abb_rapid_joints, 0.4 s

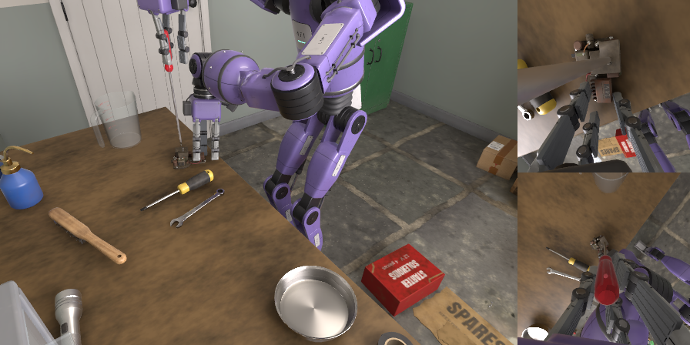R joints 136 48 -99 96 -60 79 137, 520 22 318, 0 -1 -100, -93 -36 0, 18. L joints 79 45 -74 116 -122 94 -112, 470 52 27, 19 16 -97, -31 -93 -21, 30. Torso joints 500. Camera 844 865 612, -46 -65 -60, -82 57 0
T_ROB_R: MoveAbsJ [135.8,48.5,-99.3,95.9,-59.5,78.5,137.1], vmax, fine, tool0;
T_ROB_R: g_MoveTo 18.2;
T_ROB_L: MoveAbsJ [79.2,44.9,-74.0,115.7,-122.1,94.3,-111.8], vmax, fine, tool0;
T_ROB_L: g_MoveTo 30.0;
Set_torso [499.8];

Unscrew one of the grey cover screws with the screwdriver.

T_ROB_R: MoveAbsJ [135.6,48.3,-99.2,95.7,-59.3,78.6,137.2], vmax, fine, tool0;
T_ROB_R: g_MoveTo 0.0;
T_ROB_L: MoveAbsJ [79.2,44.8,-74.0,115.7,-122.1,94.3,-111.8], vmax, fine, tool0;
T_ROB_L: g_MoveTo 24.2;
